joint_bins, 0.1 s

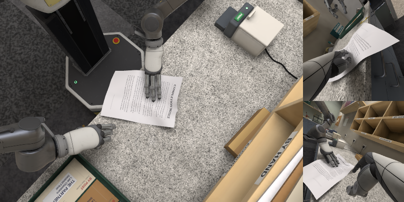R joints 45 92 -79 134 122 -2 -43, 440 -265 138, 7 39 -92, 60 72 35, 29, tips 13 19 134, 16 80 136, 7 47 80, -11 43 72. L joints 55 40 -116 119 -18 -57 82, 409 27 -19, 23 4 -97, -55 83 -9, 40, tips 30 -104 100, 29 -155 104, 4 -166 110, -19 -156 106. Torso joints 850. Camera 623 -233 953, -15 17 -97, 75 66 -1

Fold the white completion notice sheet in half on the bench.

103 129 147 133 126 136 131 69 128 125 128 127 132 129 128 128 130 129 128 130 128 128 128 128 128 128 128 113 128 128 128 128 128 128 128 128 128 128 128 128 128
